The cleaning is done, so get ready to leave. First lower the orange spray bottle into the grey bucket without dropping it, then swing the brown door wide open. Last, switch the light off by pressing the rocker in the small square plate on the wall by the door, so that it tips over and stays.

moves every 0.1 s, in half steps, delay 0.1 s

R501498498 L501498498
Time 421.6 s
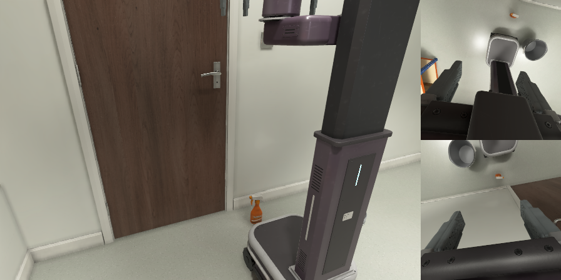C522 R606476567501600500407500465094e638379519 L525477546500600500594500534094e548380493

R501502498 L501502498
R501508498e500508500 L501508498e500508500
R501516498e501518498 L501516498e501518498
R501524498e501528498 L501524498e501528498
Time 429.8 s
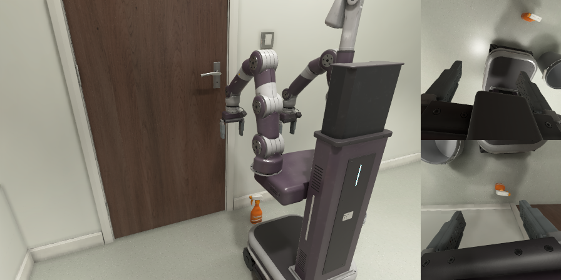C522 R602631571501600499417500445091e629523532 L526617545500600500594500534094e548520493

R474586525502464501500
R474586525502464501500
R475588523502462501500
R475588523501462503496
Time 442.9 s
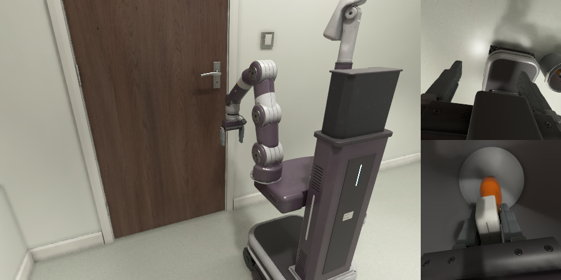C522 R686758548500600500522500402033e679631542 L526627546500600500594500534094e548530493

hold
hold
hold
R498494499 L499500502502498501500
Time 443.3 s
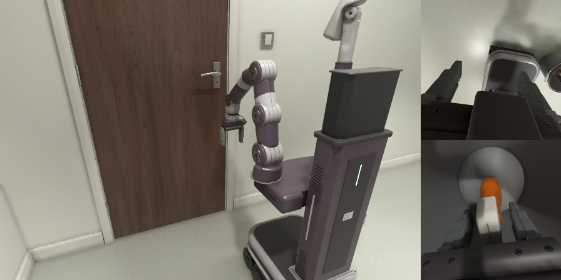C522 R686758548500600500522500402060e679631542 L526627546500600500594500534094e548530493

R498478499 L498504508505494503500
R500454500 L496510516512488504497
R500424500 L493516526518480505500
R499400497 L490518533524476506500
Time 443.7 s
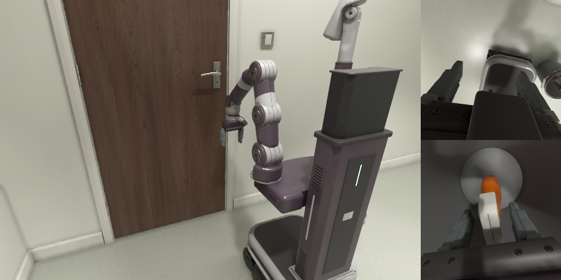C522 R686749548501600500522500402060e679622542 L525629549497600507591499542091e548530494

R498388499 L489520535526472507500
R494392503502502501500 L490520536527472505496
R481408515504510502500 L490518537529472506500
R470430527504520502497 L490518537529472504500
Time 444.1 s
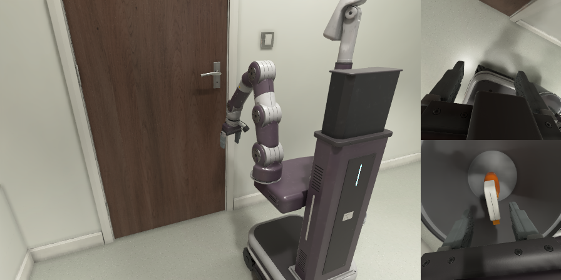C522 R684726550501600502517502402060e678600542 L523634558489596526579493561087e548531496

R462452534506530501500 L490518536529474501500
R460466538509536500500e475466534 L490516536530474500496
R459472540510538498500e477470540 L490514533530474498500
R459470540511538497496e475470548 L490512533530474498500e493510517
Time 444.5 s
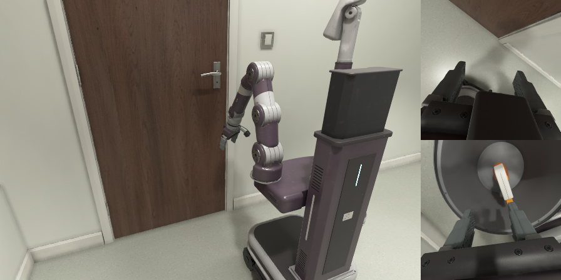C522 R677719557503600506496506400057e671592548 L521637564484590541568480571083e546532500

R456466540513538498500e488482532 L489512530531474496500e495518513
R453460543516536499497e461464532 L491510531531476496496
R451454547519534503500 L491508529532476494500
R450452544520534506497 L490508528531478493500
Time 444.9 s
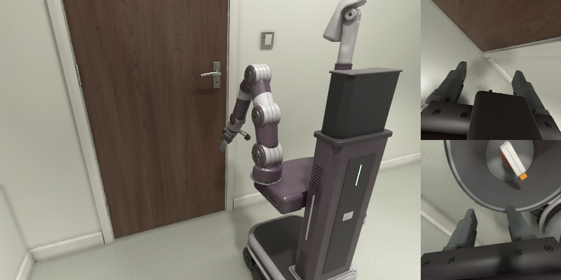C522 R667710567507598517468518407047e663584555 L518640571477579557551460576079e545535504

R451454542520534508500 L489510526531478492500
R452452540522532509497 L488508523531478492496
R451452538520532513500 L487506520532478490500
R450452535521530516497 L487504520532480490500
